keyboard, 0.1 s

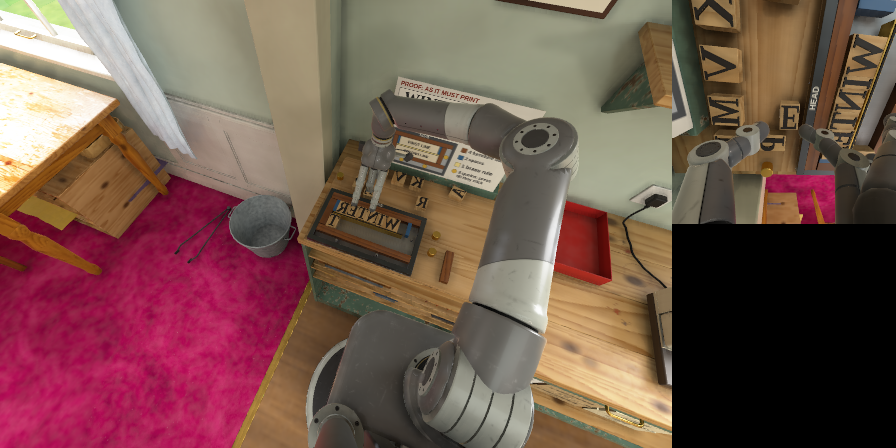R 130 791 624, -2 100 -5, -34 -6 -94, 40, tips 0 -32 176, 30 125 157, 0 30 178, -30 122 159. Base. Camera 878, 0 87 50, 100 0 0

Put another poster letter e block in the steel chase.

> a1 f8 s2 x1
